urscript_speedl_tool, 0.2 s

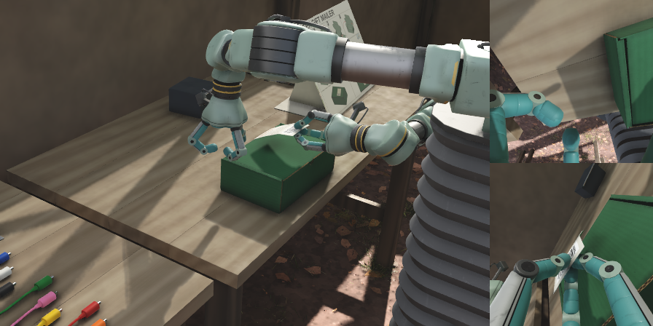R 156 611 1300, -76 21 62, 16 98 -13, 0, tips 0 -9 146, 5 2 146, -6 3 146. L -22 634 1174, -4 100 -9, 39 10 91, 83, tips 0 111 126, 16 -10 108, -16 -10 108. Base. Camera 1539, 2 48 88, 100 -5 0

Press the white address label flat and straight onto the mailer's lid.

speedl(in_tool([0.000, 0.031, 0.013, -0.01, -0.04, -0.01]), a=5) # right
rq_move(254) # right
set_thumb([0.000, 0.000, 0.000]) # right
set_index([0.000, 0.000, 0.000]) # right
set_middle([0.000, 0.000, 0.000]) # right
speedl(in_tool([-0.054, 0.103, -0.009, 0.00, -0.01, -0.09]), a=5) # left
rq_move(105) # left
set_thumb([0.000, 0.000, 0.000]) # left
set_index([0.000, 0.000, 0.000]) # left
set_middle([0.000, 0.000, 0.000]) # left
set_base([0.000, 0.000, 0.00])
